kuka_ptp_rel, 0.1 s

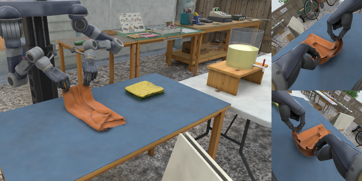R joints 13 -4 -26 130 14 -87 -3, 360 -65 108, -2 21 -98, 92 38 6, 0, tips 16 43 122, 23 55 125, 4 57 125, -10 43 56, -22 42 51. L joints 66 55 -110 131 29 -64 52, 357 69 107, -3 -21 -98, -92 38 -6, 0, tips 16 -45 121, 24 -57 125, 6 -56 124, -10 -43 56, -22 -42 51. Torso joints 565. Base. Camera 1480 -600 639, -66 63 -41, 68 73 3

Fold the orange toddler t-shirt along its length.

R: PTP_REL {A1 0.02, A2 0.59, A3 -0.01, A4 -0.18, A5 0.14, A6 -0.35, A7 0.53}
L: PTP_REL {A1 -0.34, A2 0.06, A3 0.58, A4 -0.16, A5 0.35, A6 -0.26, A7 0.00}
